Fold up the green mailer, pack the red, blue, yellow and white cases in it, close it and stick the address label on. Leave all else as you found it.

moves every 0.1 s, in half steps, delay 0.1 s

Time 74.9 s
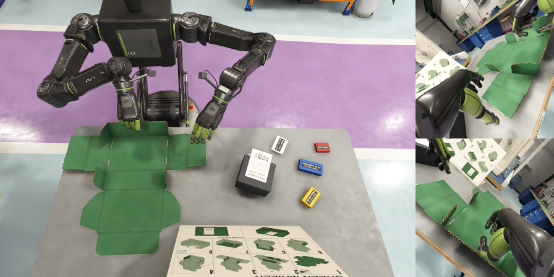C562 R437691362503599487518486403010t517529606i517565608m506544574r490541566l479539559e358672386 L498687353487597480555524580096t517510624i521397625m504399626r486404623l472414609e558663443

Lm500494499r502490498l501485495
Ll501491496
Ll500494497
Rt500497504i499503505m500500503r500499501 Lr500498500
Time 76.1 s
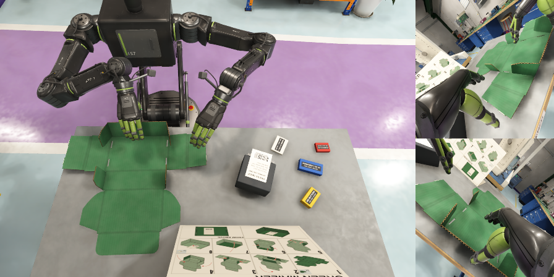C562 R437691362503599487518486403096t515489623i521602626m504604626r488603622l472601604e358672386 L498687353487597480555524580096t515512623i521396625m504394625r488393622l472396602e558663443

Rt500499500l500503498
hold
Rl500502499
hold
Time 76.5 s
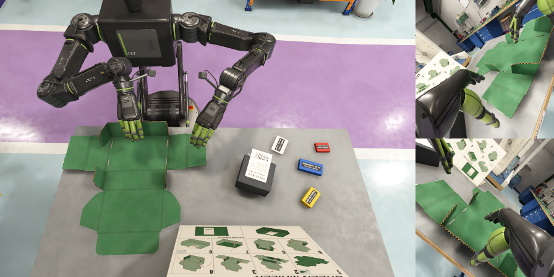C562 R437691362503599487518486403096t515488623i521601626m504606626r487606621l472602604e358672386 L498687353487597480555524580096t515512623i521396625m504394625r488393622l472396602e558663443

R493496496499494501500t500512502i500491500m500489500r500487500l500490505 L492496497500504497500t500488501i500512500m500512500r500512500l500509505
R483494486499482504500l500491505 L482494490500512494500
R473492478500474506500t500513500i500491499m500489499r500488500l500491504 L476492484500516492500t500486501i500511500m500512500r500511500l501508504
R472492477501472507500t500510499i500492499m500488499r500487500l500489502 L473490484500518492500t500488500i500512500m500512500r500511500l501511503
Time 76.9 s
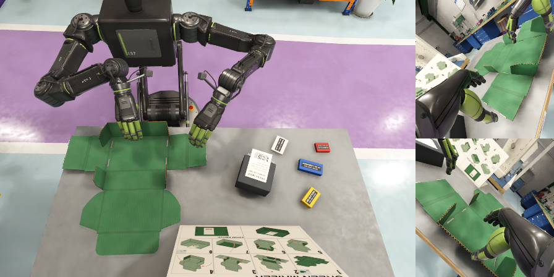C562 R434690359501599487530487405078t515500625i521592626m504594625r488593621l472593608e353672388 L495687351489598481561522576078t515500624i521408625m504406625r488405622l472405607e556663438

R473490478501474507500t500510500i500489500m500488500r500487500l500488501 L473490484500518492500t500487500i500513500m500512500r500511500l500511502
R475490477500474506500t500513500i500488500m500488500r500488500l500488500 L475490483500518492500t500488500i500511500m500512500r500511500l500512501
R475490477500472506500t500512500i500488500m500488500r500488500l500489500 L475492483500518492500t500489500i500512500m500512500r500512500l500513500
R472490477500472506500t500510500i500488500m500488500r500489500l500495500 L473492484500518489500t500490500i500511500m500512500r500512500l500512500
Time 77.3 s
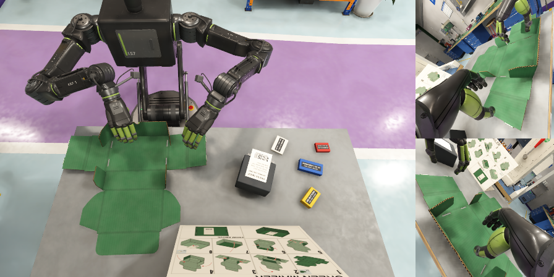C562 R428689353499599488550490414048t515515624i520578625m504579625r488577621l472577609e346671390 L490685347492598483573517567047t515484625i521424625m504421625r488420622l473421609e552663429

R473490478498472507500t500509500i501495500m500490500r500495500l500495500 L473492484502518490500t500491500i500505500m500505500r500511500l500505500
R473492478498474507500t500503500i501495500m500496500r500496500l500497500 L473492484500518492500t500498500i500503500m500505500r500506500l500503500
R475490477500474506500t500503500m500498500r500498500 L476490484500518492500t500497500r500503500
R473490478500472506500t500502499 L475490486500518492500t500495499i500504500
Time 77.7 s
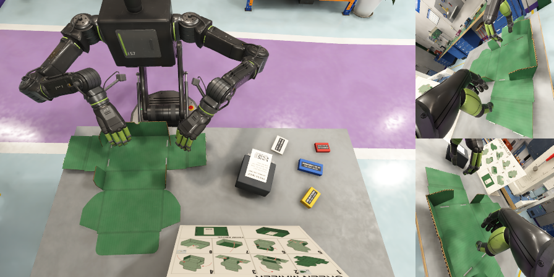C562 R423687349496599488565493424033t515522625i521570625m504570625r488570621l472572609e342671391 L485684344497599484581512557033t515478625i521430625m504429625r488430622l472427609e548662423

R473492478498472507500t501512497i499494498m500496499 L473492484500518492500t500498500i500501500
R473492478500474508500t500504499i499498499m500499500 L473492484499518490500m500501500
R473492478501474507500t500510498i500495499m500498499 L473492484499516490500
R475490477500472506500t499495502i500503501m500501501 L475492483500516492500i500499500
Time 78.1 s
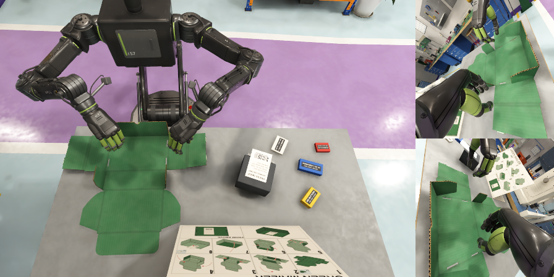C562 R418686343493599487580498439022t516529623i521566624m504568625r488569621l472572609e339670393 L480683340501599485589506545029t515475624i521432625m504431625r488430622l472428609e542660415

R475490477498472507500 L475492483500518492500
R475492477498474507500i500504501 L475492486500518492500
R475492480501474507500 L475492486500518492500
R475492480501472507500 L476492484500518492500
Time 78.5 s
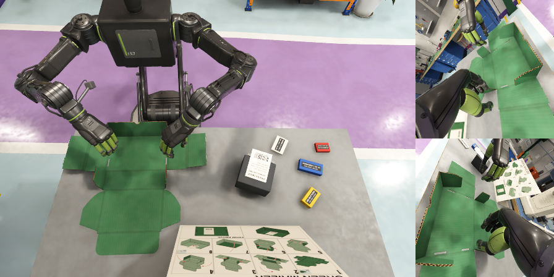C562 R412684338492599486590502457028t515525625i521568625m504569625r488569621l472572609e339668393 L475682336506599485594500533030t515476625i521431625m504431625r488430622l472428609e534658408

R476492478500472508500 L475492483500518492500
R476492478498472507500 L473490484500518492500
R476492478498474507500 L475492486499518490500e455478471
R473492478500474508500 L475494483500518489500
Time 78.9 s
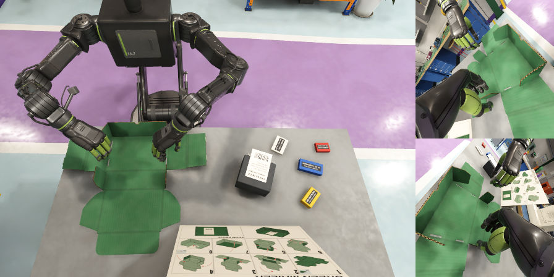C562 R407683333490598485597507478029t515525625i521569625m504569625r488569621l472572609e341666391 L470680332510598485598493519030t515476625i521431625m504431625r488430622l472428609e525656402

R475496474500472508500 L479502476500516492500
R476504467501472507500 L482514467500514494500
R482520459500478506500 L486526463500510494500
R491538450499488504500 L493534462
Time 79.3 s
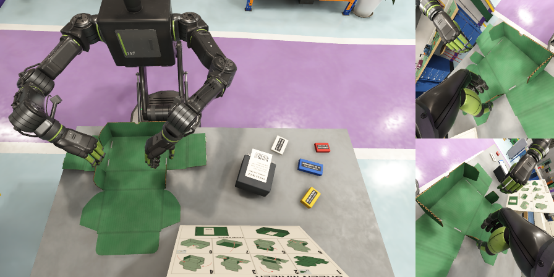C562 R401684324488598483599512500029t515525625i521569625m504569625r488569621l472572609e349662388 L465683324514598484599487507030t515476625i521431625m504431625r488430622l472428609e511653395

R498538460 L500528472
R502518482 L502512487
hold
L500496506
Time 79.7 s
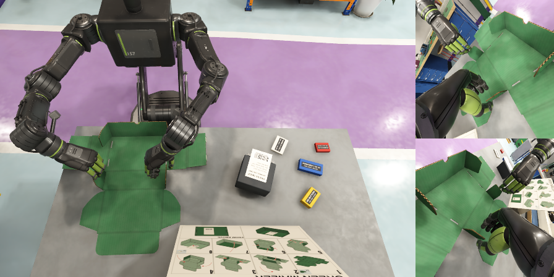C562 R401690318487598483599513502029t515525625i521569625m504569625r488569621l472572609e353662387 L465688319515598484599486507030t515476625i521431625m504431625r488430622l472428609e507654393

hold
hold
hold
hold
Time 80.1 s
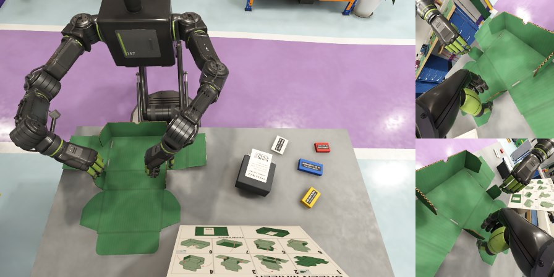C562 R401690319487598482599513501029t515525625i521569625m504569625r488569621l472572609e353662387 L465687320515598484599486507030t515476625i521431625m504431625r488430622l472428609e507654393

R503498503
hold
hold
hold
R503530503 L499530504
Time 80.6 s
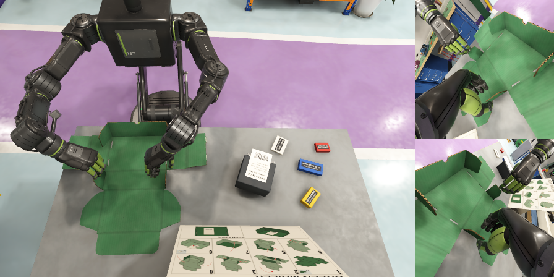C562 R401690319487598482599513501029t515525625i521569625m504569625r488569621l472572609e354662387 L465687320515598484599486507030t515476625i521431625m504431625r488430622l472428609e507654393

R504560504 L497562506
R503558503 L500560503
R503536503 L500536503
R501516504 L499516504
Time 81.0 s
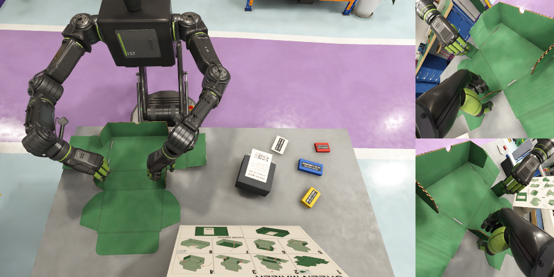C562 R402700319487598482599513501029t515525625i521569625m504569625r488569621l472572609e352668387 L465698320515598484599486507030t515476625i521431625m504431625r488430622l472428609e509660394

hold
hold
Rt500506500i500495500m500495500r500495500l500495500 L500496503500502500500t500495500i500505500m500505500r500506500l500505500
hold
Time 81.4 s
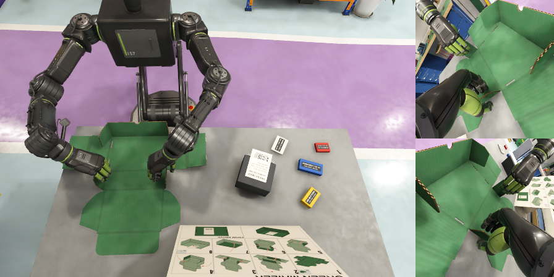C562 R402702319487598482599513501028t515525625i521569625m504568625r488569621l472572609e352670388 L465700320515598484599486507029t515475625i521431625m504431625r488431622l472429609e510662394

Rt500506500i500495500m500494500r500495500l500495500 Lt500495500i500506500m500505500r500506500l500505500
Rt500505500i500495500m500494500r500495500l500494500 Lt500495500i500506500m500505500r500506500l500505500
Rt500505500i500495500m500494500r500495500l500494500 Lt500496500i500506500m500505500r500506500l500505500
Rt500505500i500495500m500494500r500495500l501494500 Lt500495500i500506500m500505500r500506500l500505500
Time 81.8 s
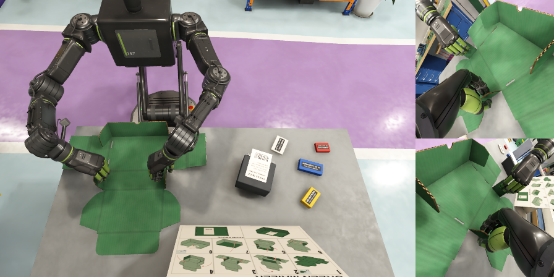C562 R402702319487598482599513501013t515533625i521561626m504560626r488562622l472564609e352670388 L465700320515598484599486506015t515469625i521439626m504439625r488439622l472436609e509662394

Rt500505500i500494500m500494500r500495500l501494500 Lt500495500i500506500m500505500r500506500l500505500
Rt500505500i500494500m500494500r500495500l500494500 Lt500495500i500506500m500505500r500506499l500505500
Rt500505500i500494500m500495500r500495500l500494500 Lt500495500i500506500m500505500r500505499l500505500
Rt500502499i500498499m500499499r500492500l500494500 Lt500495500m500505500l500505500
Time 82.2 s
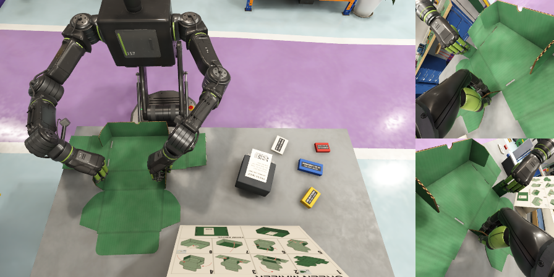C562 R402702319487598482599513501002t515537625i521555626m504554626r488556622l472556609e352670388 L465699320515598484599486506003t515463625i521446626m504445626r488447622l472442609e509662394

Rt501513495i500495497m500497497 Lt500494498i500505498m500501499r500504500l501507500
Rt503523490i499490495m501494496 Lt502483493i499510496m500502498
Rt504529486i499487494m501492496r501495498 Lt503473487i499514493m500505496r500503499
Rr501494497 Lt503472487i499515493m500506497r501504498l500501500
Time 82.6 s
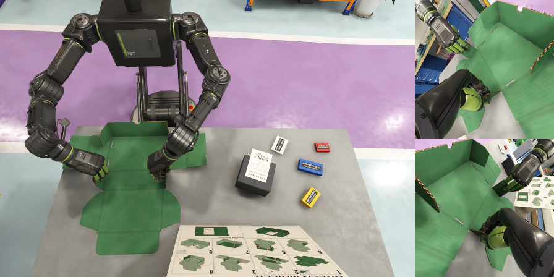C562 R402702319487598482599513502000t515539624i521553625m504553625r487551623l472551609e352670388 L465699320515598483599486506000t515462624i521448626m504447625r487449622l473449609e509662394

L500498503497500500500i498517492m500506497r501505498l500501500
R500498508492500500500t503526488e479504507 L500500508490500501500i496516493e527500507
R501498513482502498500 L498500516482500501500i496516493m501505498l500501500
R503496517477502497500 L497498517479500501500r501505497
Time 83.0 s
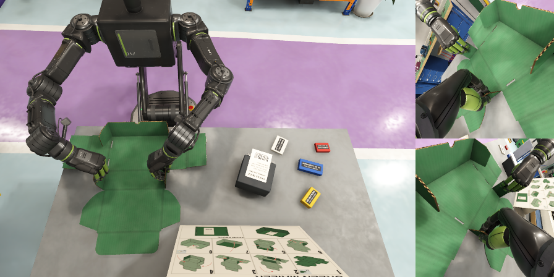C562 R402702320488597478599513502000t515540624i521553625m504553625r487551622l472551609e350670388 L464700321514597478599487506000t515461624i520448626m503448624r487449622l473451609e512662395

R503496517476500495500 L496500518477500503500
R501498518472500497500 L497500520470498501500
R503498523465502498500 L495502524465498498500
R502500525462502498500r502492496 L495502527463500500500
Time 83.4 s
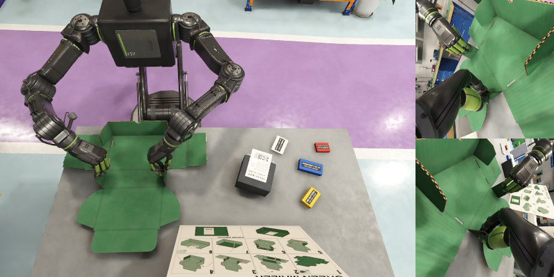C562 R403702322490590459599511499000t515540624i521552624m504553625r487552623l472551609e339675393 L464699324514590459599489509000t514461624i519448625m504448625r487449622l472451609e523664400

R502502525462500498500 L495504527462500501500
R501502524462500498500 L497506525460500499500
R501506524463502500500 L497508525465500498500
R500504523477500500500 L497506525477502500500t506473488
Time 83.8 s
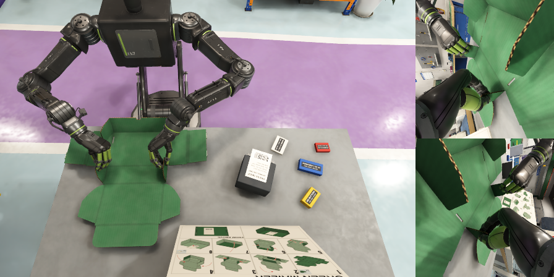C562 R403702327491575434600509496000t516540624i521552624m504552625r487551622l472551609e329681401 L463700328515575435599490512000t514461624i519449625m504448625r487448622l472451609e534668408

R500502523t502527487i499490496m500494497r501494497 L497504523493502501500
R500506520506500500500 L498508518506500500500
R500510517516500502500 L500510517516500499500
R501516518523496503500 L500516520523504497500
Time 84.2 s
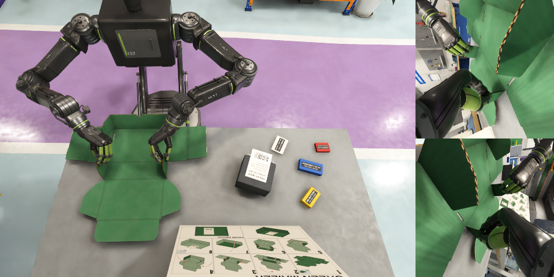C562 R403702331491573433600509497000t515540624i522552624m504552625r487550622l472551609e325683404 L462700332515573433599491511000t513461624i519449625m504448625r487448622l472451609e537669411

R501522518525494506500 L500522520526506495500
R501528518527494507500 L500528520528506495500
R498530516527492507500 L501530516527506496500t508472487i501514494m500504498
R498534516531492506500t506527488i498488495r501496498 L503534514531506498500
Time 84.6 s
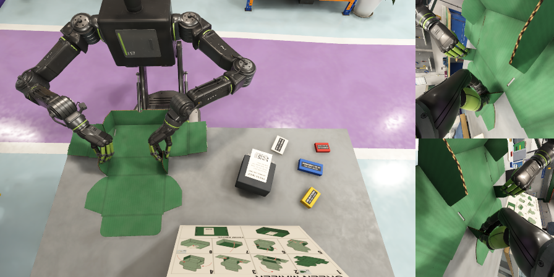C562 R403704335491582443599512502000t512540624i522553625m504552624r487549621l472551609e327681402 L462702336514582444599487505000t511461624i519449625m504448625r487448622l472451609e536667409

R498534513534496503500t506527488i498487494r501498499e517492486 L506536511534504498500t508473488i499515493m500506497r501504498
R497530508534496503500 L507536510535504499500l501501499
R498532507534494503500 L508542511535504499500
R498540507524496505500 L511552511528502498500i493512494
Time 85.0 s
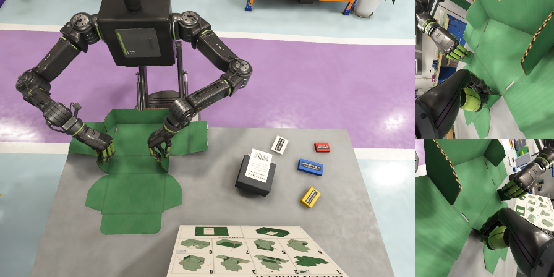C562 R403707337492592461599512509000t513539624i520553625m504551624r488548620l472551609e330679399 L461703338511590459599487498000t507462624i527451625m504449624r488448622l468450609e532666406

R497546506511496506500t504521491i500490496m500496498r500499500 L511560509520502497500
R497540506t501507498i500497499m500498500r500499500 L504538501
Rt500499500i500501500m500501500r500501500l500501500
R494522500t500497500i500503500m500503500r500503500l500504500
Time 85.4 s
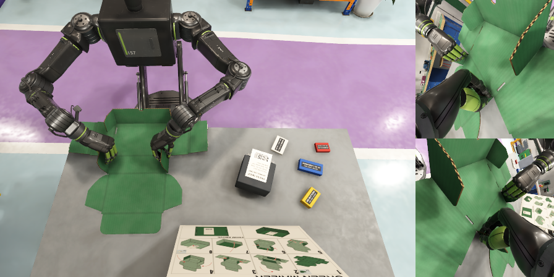C562 R404711338492594466598513512000t513539624i519554625m504552624r488548621l472551609e333680398 L463708340511594466599487496000t507461623i521455623m504449624r488449621l469448610e530668405

Rt500495500i500505500m500505500r500505500l499505500
R493516498t501488500i501515501m500515501r500514501l500513500
Ri501517501m500513501l500512500
Rt501493500i502518502r500510500l500509500
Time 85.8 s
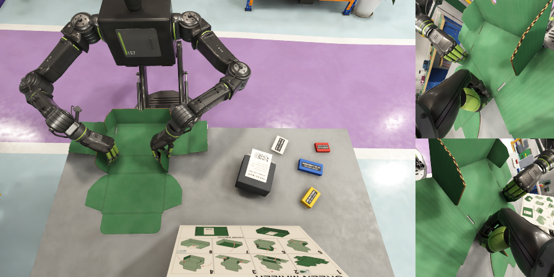C562 R403711338492594467598513511019t514528624i519559623m504565625r488560621l472563609e332680398 L462708340511594467599486496000t506462623i521456622m504449624r488449621l469448610e530668405

Rt501499500i502518502r499507500l500507500
Ri503518503
R501506501t501495500i503524503m500505500r500508501l501508500 L500522494503500500500
R503470500503502500500t501483500i504538501m500517500r500514501l500518500 L500522494503504500500
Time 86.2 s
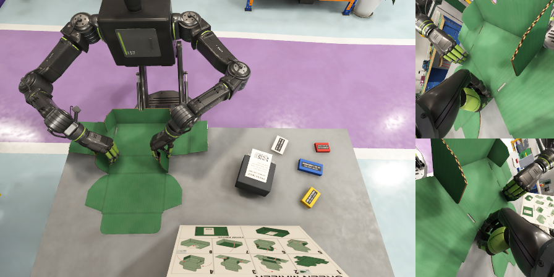C562 R402711338491594467598513511027t515525624i521567623m504568625r487568621l472571610e332680398 L462708340512594467599486495000t506462623i521456622m504449624r488449621l469448610e530668405

R503430500503508497500t500473500i504549496m500526500r500522501l499524497 L500524494504506499500
R496404499504514496500t500479500i500523497l500518497 L501524496504504499500
R490406501506518494500i498497502r500514499
R484432501507524493500i497486504l501503499
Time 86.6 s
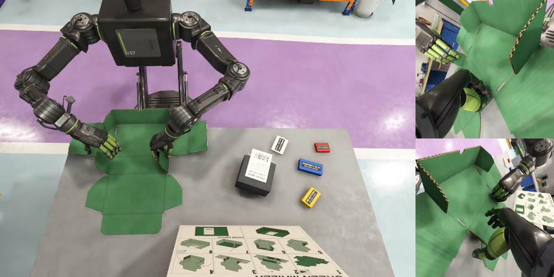C562 R402696339491595470599511504085t515501625i523609622m504593625r487589622l472595607e333674397 L462708340511594467599485492000t507462623i521456622m504449624r488449621l469448610e530668405

R476458501511530492500i498489503
R472476502513532490500r500502500
R470484504513532490500i500498500
R470490504513532490500e474492517
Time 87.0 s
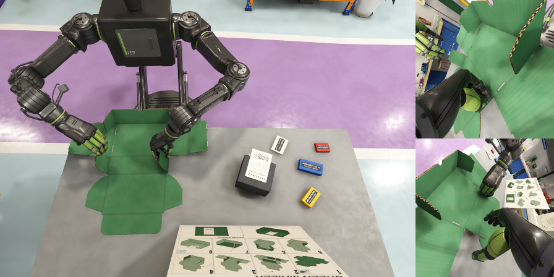C562 R396687340492598480598504479081t515499624i521595626m504594625r487595622l472596606e328670399 L462708340511594467599485492000t507462623i521456622m504449624r488449621l469448610e530668405

R472492502513532490500 Le499500499
R470492504513532490500
R469494502513532490500
R467496504511532492500
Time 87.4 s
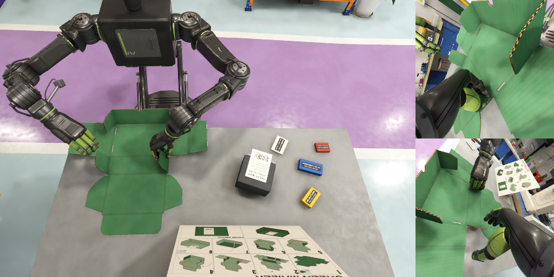C562 R389685342496600491590500455081t515499624i521595625m504594625r487596622l472596606e323669403 L462708340511594467599485492000t506461623i521456622m504449624r488449621l469448610e530667405

R467498507511532492500
R463502511510532493500
R460508514507534496500
R459514518504536496500
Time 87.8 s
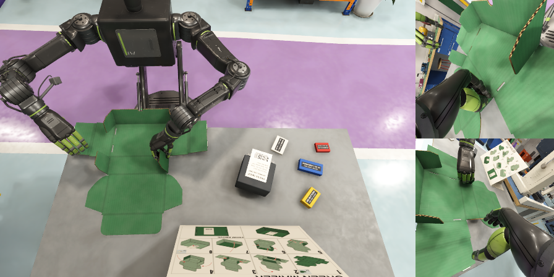C562 R381685345499600499575500434081t515499624i521595625m504594625r487596622l472596606e316669409 L462708340511594467599485492000t506462623i521456622m504449624r488449621l469448610e530667405

R456522523503534497500
R453526526503534500500
R452528525501536501500
R450528526500536500500
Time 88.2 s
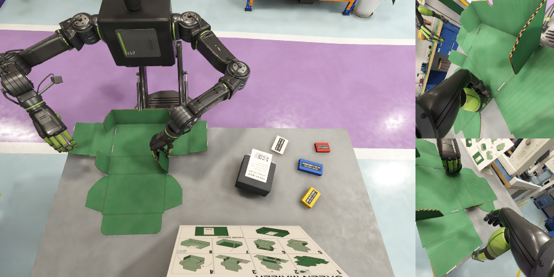C562 R371691351500600500554500416081t515499624i521595625m504594625r487596622l472596606e308670420 L462708340511594467599485492000t506461623i521456622m504449624r488449621l469448610e530667405

R452528528500534500500
R453528526500534500500
R453528526503536500500
R453526526503536500500
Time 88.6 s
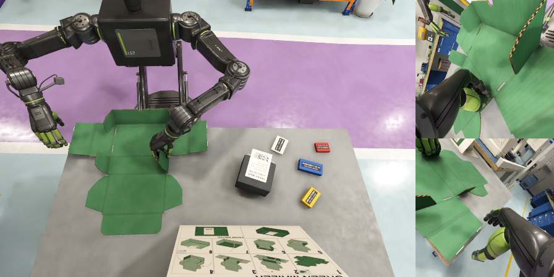C562 R361696356500600499533499406081t515499624i521595625m504594625r487596622l472596606e302670430 L462708340511594467599485492000t506462623i521456622m504449624r488449621l469448610e530667405

R456526523500532500500
R474516514500520500500
R491506503
hold
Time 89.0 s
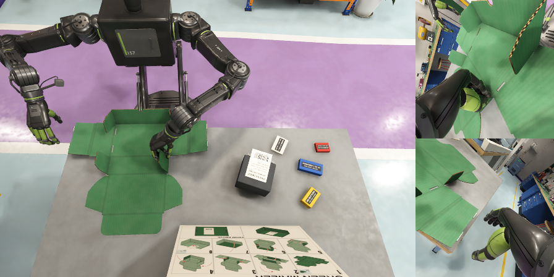C562 R354700361501600499514499401081t515499624i521595625m504594625r487596622l472596606e298668439 L462708340511594466599485492000t506462623i521456622m504449624r488449621l469448610e530667405

hold
hold
hold
R503500494
R503502494
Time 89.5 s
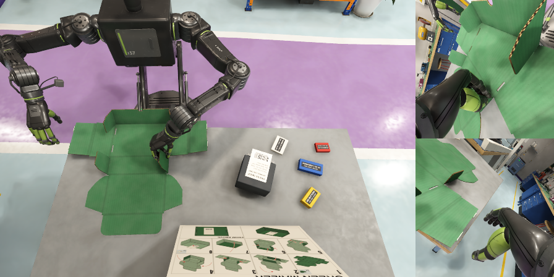C562 R353701361500600499514499401081t515499624i521595625m504594625r487596622l472596606e298668439 L462708340511594467599485492000t506461623i521456622m504449624r488449621l469448610e530667405

R503502494
hold
hold
R516488493500484500500t500503500i500496500m500496500r500497500l500497501 L503510497
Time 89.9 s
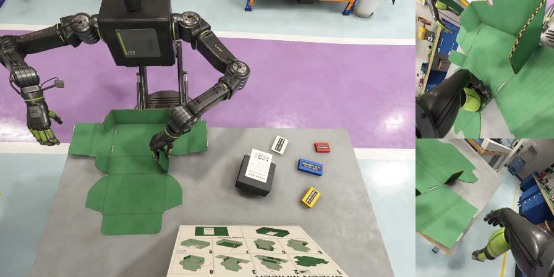C562 R354701360500600499514499401081t515499624i521595625m504594625r487596622l472596606e298669439 L462708340511594467599485492000t506462623i521456622m504449624r488449621l469448610e530667405

R531476486500470500500t500512500i500487500m500488500r500488500l500489503 L503500497t509478492i499506497m501504498r500502499l503503499
R537472484500464500500i500487500m500488500r500488500l500491502e512498469 L501500496t503493498i499502499m500502499r500501500l501501500
R536472485499464501500t500511500i500488500m500488500r500488500l500486501e513496468 Lt499502500i500500499m500499500r500499500l500498500
R534470486499464501500t500510500i500488500m500488500r500488500l500487500 Lt499504500i500498500m500497500r500497500l501498500
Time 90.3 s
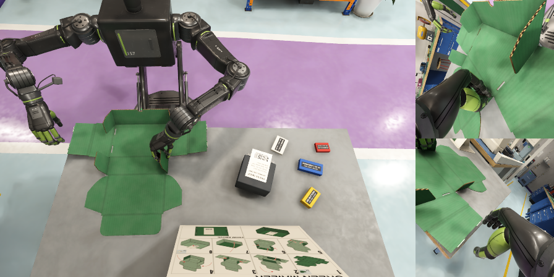C562 R360696357501600500536500407058t515509625i521582625m504583625r487584622l473586609e300669434 L462708339512594468599485492000t507462623i521454623m504448625r488448622l469448610e529667405

R534470489500464500500t500510500i500488500m500488500r500488500l500488500 Lt500501500i500500499m500500499r500499500l500498500
R534470489500466500500t500509500i500495500m500495500r500495500l500495500 L501498501t501502500i500498500m500498500r500497500l500497500
R534472489500466500500t500501500r500495500l500497500 Lt502505500i501491501m500494500r500492500l500492500
R536474488500464500500t500506498i500495499m500497499 Lt505510501i501483503m500489501r500491499l501485500
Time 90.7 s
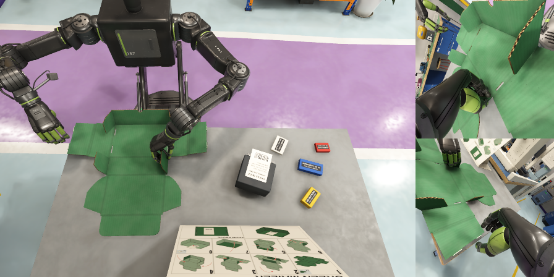C562 R368690354500600500562500422036t515521625i521571625m504572625r487572622l473573609e305669424 L462708339511594468599485492004t507466623i522451623m504444624r488444621l470443610e529667404

R537476486500464500500t500504500i500497500m500497500 Lt506505501i500488503m500493501r500493500l502492500
R540482484501466501500t500509498i500496499m500498499 Lt505506501i499487502m500491501r500491500l502492499
R541486482503466503500t500501501i500501501m500500501 L501496501t504503500r500493501l502494499
R543492478504466504500t500506499i500497500m500498500 L506486497508492500500
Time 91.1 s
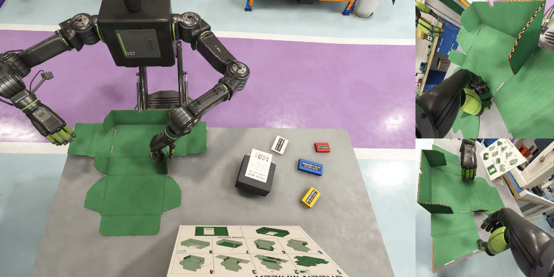C562 R375686350500600501579501439026t515527623i521567625m504569625r487569622l472572609e310669416 L462708339511594468599485492024t513473625i522435626m504434625r488434621l472432609e529667405

R544498477507466504500t500497501i500501501m500501501 L507476493520482500500
R546502475507466504500m500501500 L506472489525480500500i500499500
R548504475507466504500i500502500m500501500 L506472489527484499500
R548506475507466504500t500499500 L507474490528490500500
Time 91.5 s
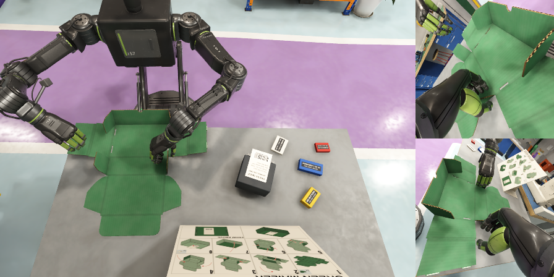C562 R385686345496600506592506462028t515525624i521568626m504569625r487569622l472572609e322669404 L464704338514598484599486502028t515475624i521432626m504431625r488431622l473428609e526664402

R547506477506466506500 L506478492530494502500
R547504477506466506500 L504480490531498500500
R548506475507466504500 L503480492528500500500
R544516474507468504500 L500488497517500500500
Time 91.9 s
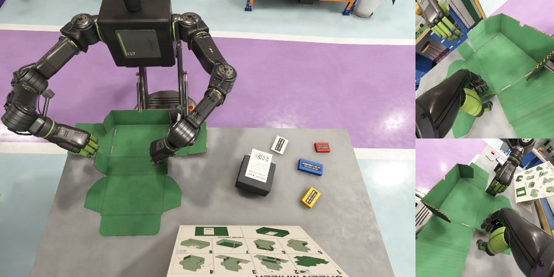C562 R395688339490599510599511488029t515525624i521568625m504569625r487569622l472572609e337666393 L465699336513599508599487502029t515475624i521431626m504431625r488431622l473428609e516661396

R537524478506472506500
R523516489503484503500
hold
hold
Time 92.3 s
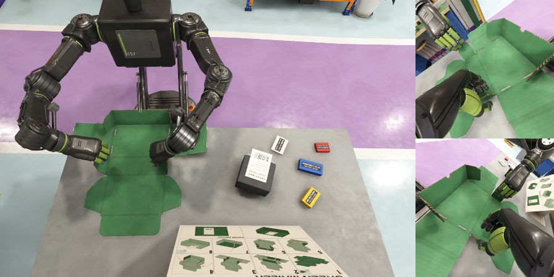C562 R401691335486598512599513505029t515525624i521568625m504569625r487569622l472572609e352664387 L465699336513598513599487502029t515475624i521431626m504431625r488431622l473428609e511660394

hold
hold
hold
R501498504 L501498501
R500496508
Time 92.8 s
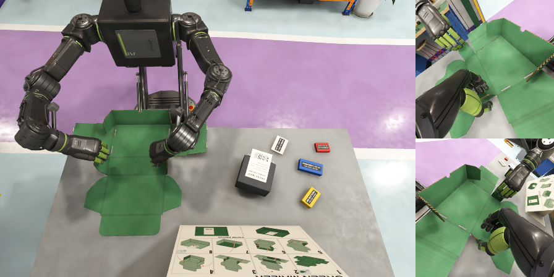C562 R401691335486598512599513505029t515525624i521568625m504569625r487569622l472572609e352664387 L465699336513598512599487502029t515475624i521431626m504431625r488431622l473428609e511660394

hold
L501498504
hold
hold
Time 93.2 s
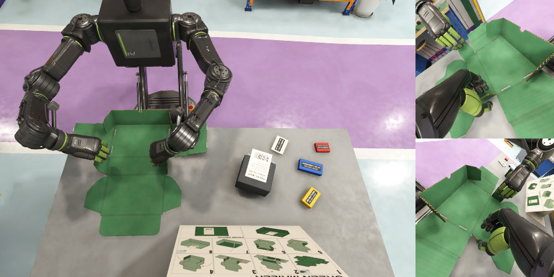C562 R401691336486598512599513505029t515525624i521568625m504569625r487569622l472572609e351664388 L465699336513598512599487502029t515475624i521431626m504431625r488431622l473428609e511660395

R501524501 L499498499
R501548499500502500500e493520504 L499498499500502500500
R503546500e494518503 L497498497
R504528501e501518501
